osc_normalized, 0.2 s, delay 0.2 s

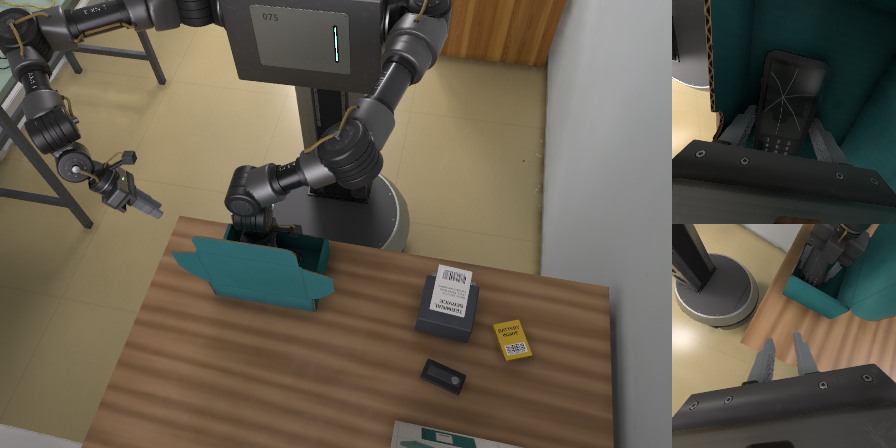R 472 -298 147, -5 60 -80, 77 53 35, 26. L 495 -39 20, 0 0 -100, 100 0 0, 72. Base. Camera 1086 312 1239, -50 -14 -85, -20 98 -5

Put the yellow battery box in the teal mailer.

[0.115, 0.119, 0.094, 0.118, 0.128, -0.100, 0.27, 0.000, 0.013, 0.232, 0.000, -0.005, -0.014, -0.32, 0.000, 0.000, 0.000]
